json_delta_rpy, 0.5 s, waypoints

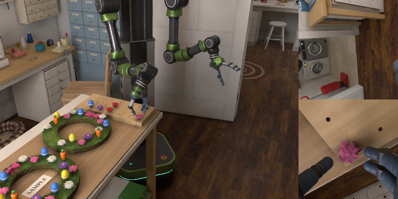R 542 -159 951, 0 0 -100, -34 94 0, 43, tips 0 -30 145, 12 30 146, -12 30 147. L 459 439 1047, 71 41 -56, -49 -28 -83, 126, tips 0 75 145, 12 -74 147, -12 -74 147. Base. Camera 1951 -511 1795, -85 25 -47, 28 96 0

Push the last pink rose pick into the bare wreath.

{"right": {"position": {"x": 0.0, "y": 0.0, "z": -24.0}, "rotation": {"roll": 0.4, "pitch": -0.2, "yaw": 0.0}, "grip": 0.21, "thumb": {"thumb_x": 0.0, "thumb_y": 7.1, "thumb_z": 0.0}, "index": {"index_x": 0.0, "index_y": -8.4, "index_z": 0.0}, "middle": {"middle_x": 0.0, "middle_y": -7.9, "middle_z": 0.0}}, "left": {"position": {"x": 0.0, "y": -0.4, "z": 0.2}}}
